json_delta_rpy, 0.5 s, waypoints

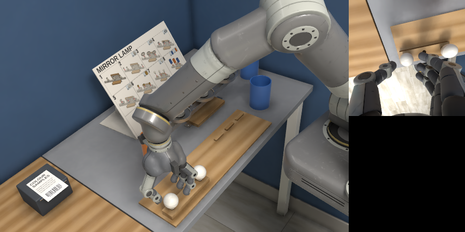R 364 383 110, -1 -3 -100, -11 -99 3, 53, tips 0 -39 175, 30 37 178, 0 37 178, -30 37 178. Base. Camera -240 796 948, 62 -48 -62, -66 -74 -9

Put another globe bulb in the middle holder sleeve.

{"arm": {"position": {"x": 0.5, "y": -0.9, "z": -41.1}, "thumb": {"thumb_x": 0.0, "thumb_y": 0.2, "thumb_z": 0.0}, "index": {"index_x": 0.0, "index_y": -0.3, "index_z": 0.0}, "middle": {"middle_x": 0.0, "middle_y": -0.2, "middle_z": 0.0}, "ring": {"ring_x": 0.0, "ring_y": -0.5, "ring_z": 0.0}}, "base": {"forward": -0.1, "left": 0.0, "turn_left": 0.0}}
